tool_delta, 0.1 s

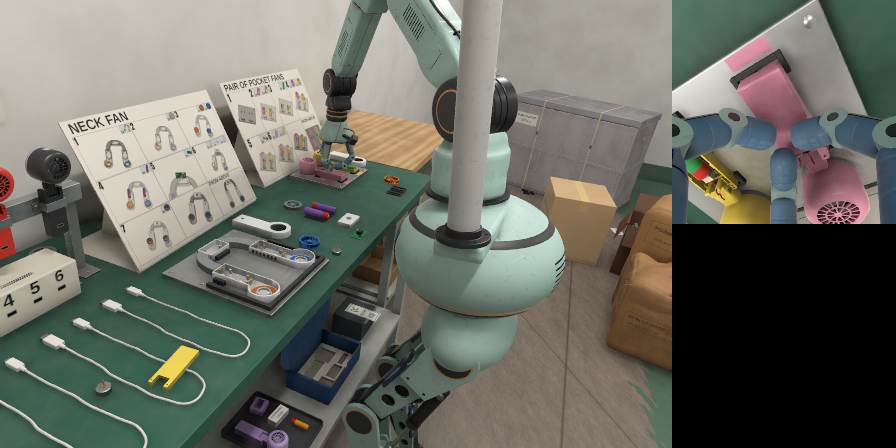R 28 476 1349, 0 100 1, -100 0 -7, 12, tips 0 -14 132, 12 7 132, -12 6 132. Base. Camera 1315, 4 44 90, 100 -8 0

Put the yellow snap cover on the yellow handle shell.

R500500497500500500503t500500500i501500500m498501501
